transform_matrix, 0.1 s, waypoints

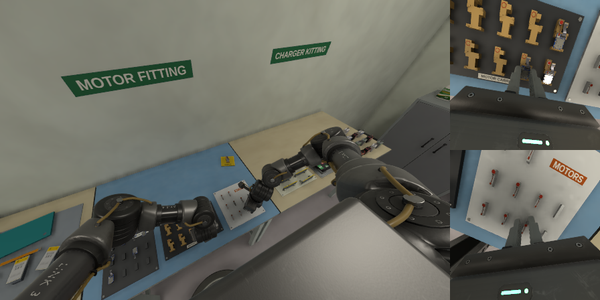R 386 -292 24, 19 15 -97, 62 -78 0, 16. L 377 -49 23, 31 1 -95, 1 -100 0, 18. Base. Camera 123 -36 797, 63 -31 -71, -44 -90 0
right matrix: 0.759 0.623 0.191 0.386 0.604 -0.782 0.150 -0.292 0.243 0.002 -0.970 0.024; gripper: 0.016
left matrix: 0.950 0.012 0.311 0.377 0.010 -1.000 0.008 -0.049 0.311 -0.005 -0.950 0.023; gripper: 0.018
base: 0.000 0.000 0.000

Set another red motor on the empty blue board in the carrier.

right matrix: 0.759 0.623 0.191 0.387 0.604 -0.782 0.150 -0.292 0.243 0.002 -0.970 0.024; gripper: 0.007
left matrix: 0.951 0.003 0.310 0.377 0.002 -1.000 0.005 -0.049 0.310 -0.004 -0.951 0.022; gripper: 0.028
